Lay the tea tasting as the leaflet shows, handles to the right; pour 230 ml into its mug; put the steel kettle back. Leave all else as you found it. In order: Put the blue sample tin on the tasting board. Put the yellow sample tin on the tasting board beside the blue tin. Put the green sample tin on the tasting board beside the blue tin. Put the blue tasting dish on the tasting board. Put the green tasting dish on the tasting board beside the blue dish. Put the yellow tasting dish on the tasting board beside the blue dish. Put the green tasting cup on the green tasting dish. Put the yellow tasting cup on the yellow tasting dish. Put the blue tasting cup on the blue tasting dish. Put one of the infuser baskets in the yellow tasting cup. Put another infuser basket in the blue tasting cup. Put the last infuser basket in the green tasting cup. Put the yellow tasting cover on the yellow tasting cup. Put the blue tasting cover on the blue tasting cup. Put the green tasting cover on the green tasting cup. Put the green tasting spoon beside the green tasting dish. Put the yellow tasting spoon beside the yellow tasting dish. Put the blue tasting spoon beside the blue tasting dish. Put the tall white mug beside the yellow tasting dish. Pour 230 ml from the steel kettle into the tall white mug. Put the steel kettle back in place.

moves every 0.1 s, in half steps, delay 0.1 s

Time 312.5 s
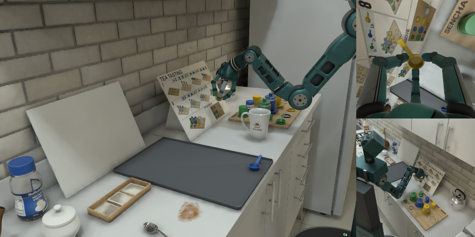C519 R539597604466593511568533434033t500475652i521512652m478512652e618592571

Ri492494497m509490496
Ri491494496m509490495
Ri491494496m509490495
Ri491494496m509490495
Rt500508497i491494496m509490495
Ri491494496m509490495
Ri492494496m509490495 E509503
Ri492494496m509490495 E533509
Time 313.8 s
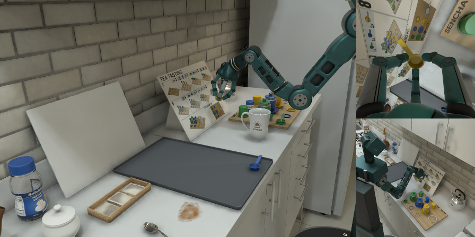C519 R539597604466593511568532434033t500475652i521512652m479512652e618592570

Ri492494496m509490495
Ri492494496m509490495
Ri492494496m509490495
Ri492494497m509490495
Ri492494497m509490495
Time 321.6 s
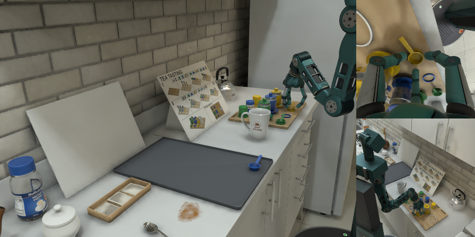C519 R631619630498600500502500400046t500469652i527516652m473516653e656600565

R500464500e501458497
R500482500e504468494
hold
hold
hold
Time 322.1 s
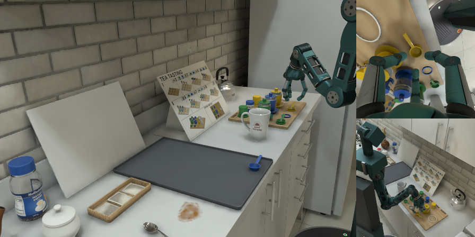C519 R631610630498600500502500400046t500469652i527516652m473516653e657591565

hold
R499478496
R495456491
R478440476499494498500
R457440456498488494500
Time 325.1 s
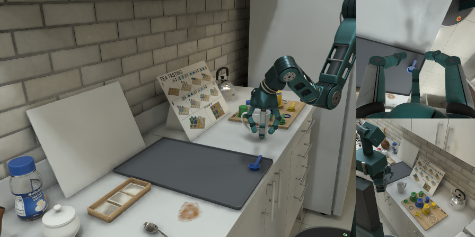C519 R565607512500600500569501428046t500469652i527516652m473516653e625580532

R454544415498506501500
R464536435
R476528456499502503500
R488516479
hold
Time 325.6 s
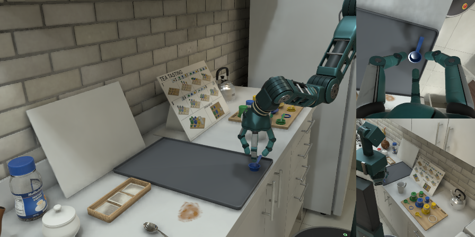C519 R555616494500600500566500425046t500469652i527516652m473516653e617570521

hold
hold
hold
hold
R499512498
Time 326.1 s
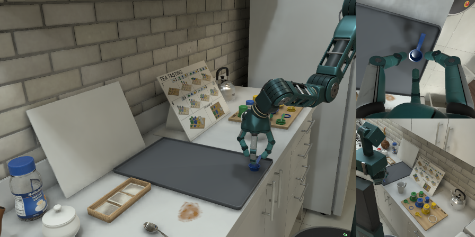C519 R554618492499600500566500425046t500469652i527516652m473516653e617570520

R499524498501500497500
R501530497
R499526498
R500524500
R500520500
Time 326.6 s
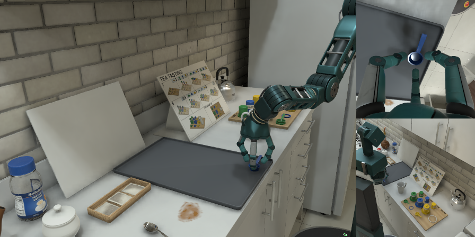C519 R554623492501600500566500425046t500469652i527516652m473516653e616570520

R501512502
hold
hold
hold
Rt500505500i496498500m505497500
hold
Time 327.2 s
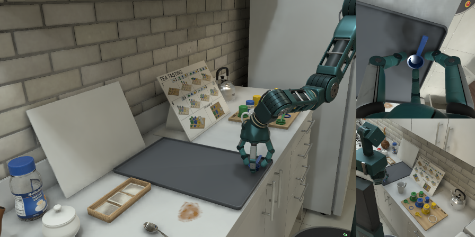C519 R554626492501600500566500425046t500469652i527516652m473516653e617570520

Rt500505500i496498500m505497500
Rt500505500i496498500m505497500
Rt500500501i496498500m501499499
Rt500502499i496498499m505497498
Rt500506497i492496497m509495496
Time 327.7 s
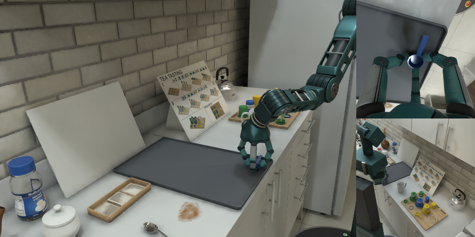C519 R554626492501600500566500425036t500474653i523513653m478513653e617570520

Rt500508497i491495496m510494496
R502488499t500506498i493496497m508496497
R504468500i493496497
R524456508500496500500
R558456518500490500500
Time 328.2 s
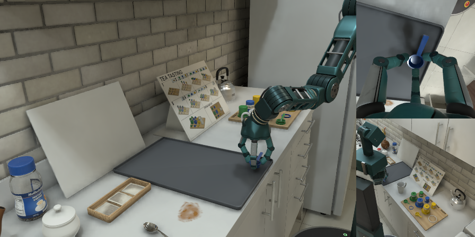C519 R555622492500600500566500425034t500475652i523513652m479512652e617570520

R590464532500484500500t500506497i492495496m508495496
R604474541500482500500t500507497i491494496m509494496
R605480554500482500500t500508497i490494496m510494496
R600482564501482502500i490494496
R592482576500484504500
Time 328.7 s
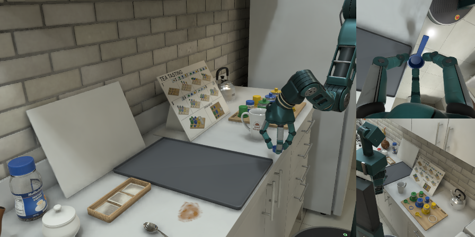C519 R575614500499600500575500434033t500475652i522513652m479512652e633583530

R581482587500486506500
R569484595500492506500
R561486603500500506500
R553492608501510504500
R545498611503518501500
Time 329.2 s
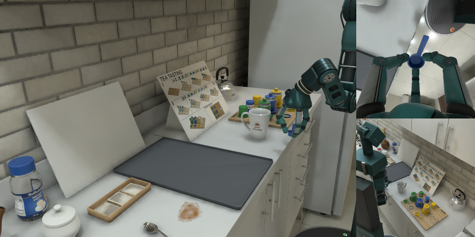C519 R597609524492600498580505440033t500476652i522513652m479512652e653591549

R541506611505526496500
R538516610507532491500
R536522608506540489500
R533522612504546488500
R531516612503552490500
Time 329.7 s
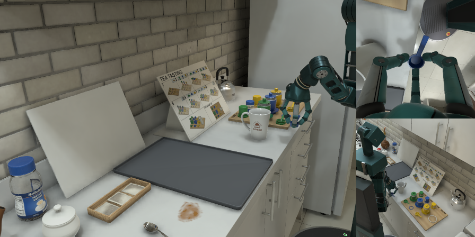C519 R608612553498600503561503421033t500476652i522513652m479512652e668591560

R530510615501558491500
R528502616500560494500
R526496617497562497500
R520490617498556501500
R511484618502548506500
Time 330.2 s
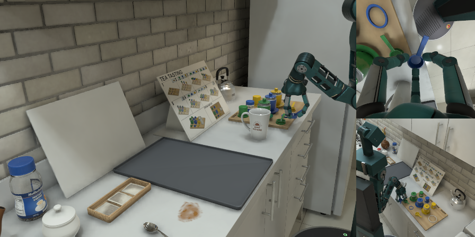C519 R616613581504600498514498401033t500476652i522513652m479512652e671591555

R505488618505540507500
R505502614504532505500
R505522590503522501500
R503538552502512499500
R500538522
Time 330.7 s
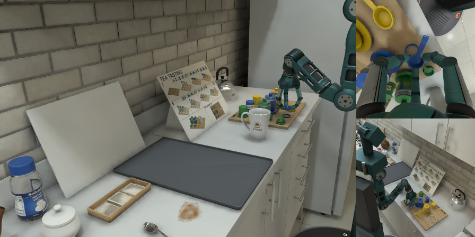C519 R618614607500600498486498401033t500476652i522513652m479512652e660592557

Ri490493495
hold
R498500501
R499500503502500499500i491493496
hold
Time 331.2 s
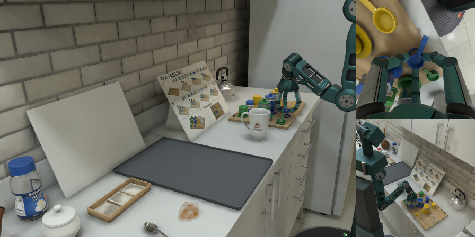C519 R618618609500600499485499401033t500475652i522513652m479512652e661592556

R500500500i491493496
R502502499i491493496
R502506499i491493496
R500508500501502497500i491493496
R500510500i491493496
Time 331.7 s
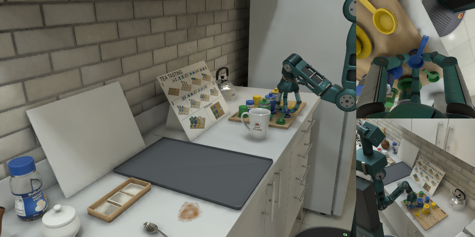C519 R618619609501600500485500401033t500475652i522513652m479512652e661592556

R500510500501500497500i491493496
R500512500i491493496
R500510500i491493496
R500510500i491493496
R500508500i491493496
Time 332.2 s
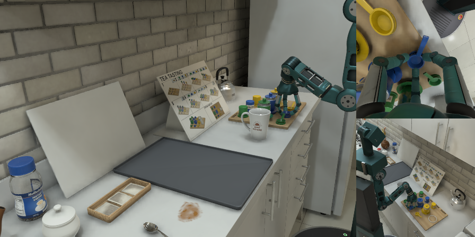C519 R618622609502600500485501401033t500475652i522513652m479512652e662592555

Ri491493496
Ri491493496
Ri491493496
Ri491493496
Rt500504499i495496498m505497498
Rt500499500i499500500m501500500
Ri501500500m499500500
Rt500499500i501501500m499501500
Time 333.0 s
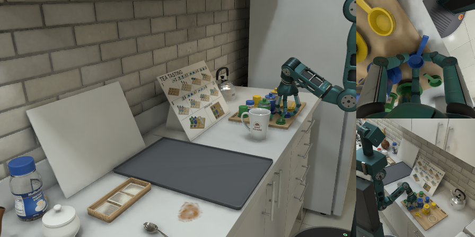C519 R618622609502600500485501401034t500475652i523513652m479512652e663592555

Rt500498500i502501500m498501500
Rt500497500i502501500m498501500
Rt500497500i502501500m497502500
Rm497502500
Rt500498500
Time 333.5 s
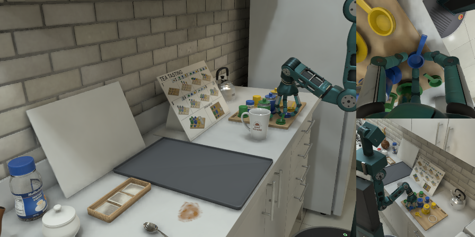C519 R618622609502600500485501401041t500471652i526515652m476514653e663592555

Rm498501500
R500490500i501500500
R500474500
R507464502503508503500
R519464505507522508500
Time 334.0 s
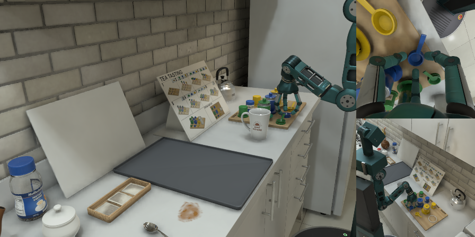C519 R618619609502600501484501401045t500469652i527515652m473516653e662592556

R531472509512534515500
R539480511515540518500
R535488508514536514500
R526496505510528509500
R512510504507516506500
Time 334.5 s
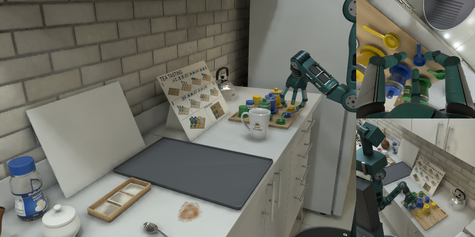C519 R626613611492599512456508410045t500469652i527515652m473516653e666591552

R505524502
R501530504
R500526504500494500500
R498516507500490500500
R500506511500488500500
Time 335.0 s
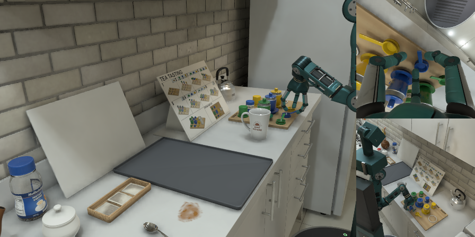C519 R627619612490598514454508412045t500469652i527515652m473516653e669591549

R498500511500488500500
R498498511500486500500
R498500511500486500500
R496500512500486500500
R496500512500486500500
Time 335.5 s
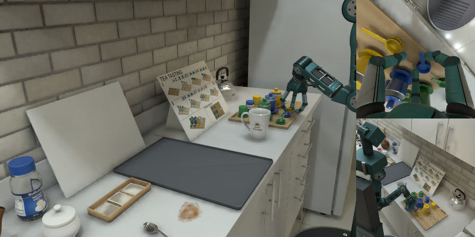C519 R627619615489599513465508407045t500469652i527515652m473516653e669591548

R495500510500486500500
R495500510502486499500
R494500511502486499500
R494500511500486500500
R494500511500488500500
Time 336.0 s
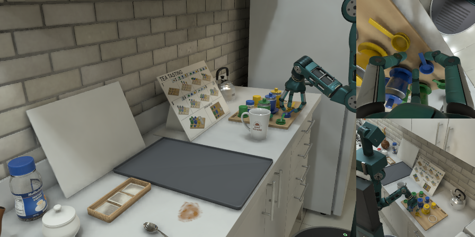C519 R625619618488599512477509403045t500469652i527515652m473516653e668591549

R493500509500486500500
R493500509500486500500
R491500510501486502500
R490500508501486502500
R490498506500488500500
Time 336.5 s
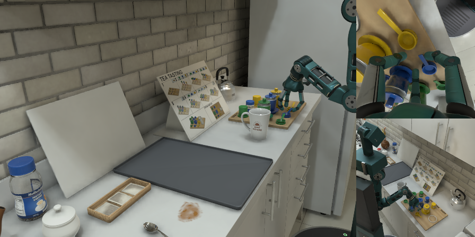C519 R623619621486598510489508401045t500469652i527515652m473516653e666591550

R490498506500488500500
R491500505500490500500
hold
R502492499500502500500
R507474495500508500500
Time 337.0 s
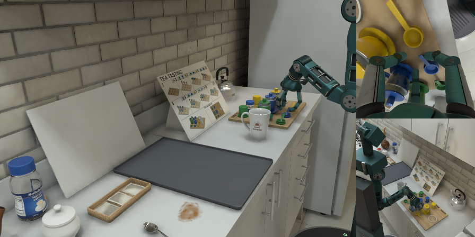C519 R621619622485599509496508400045t500469652i527515652m473516653e665591551

R507470495500508500500
R501482497
hold
hold
hold
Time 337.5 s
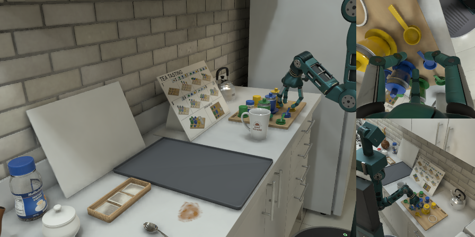C519 R622615621486599510492509401045t500469652i527515652m473516653e664592552

R502482499t500494500i505503500m495503500
R499460498t500488500i510506500m490506500
R490434497494498496500t500484500i514508500m486508500
R478420493491492493500t500483500i516509500m485509500
R450426487493484494500t500487500i513507500m487507500
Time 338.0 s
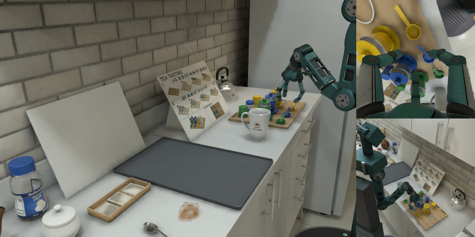C519 R621605621487599507494507400071t500455652i538522652m462522653e661592557

R424442476499476496500t500492500
R411458459502472499500
R412466444503470501500
R419478430501470502500
R427486421500468500500
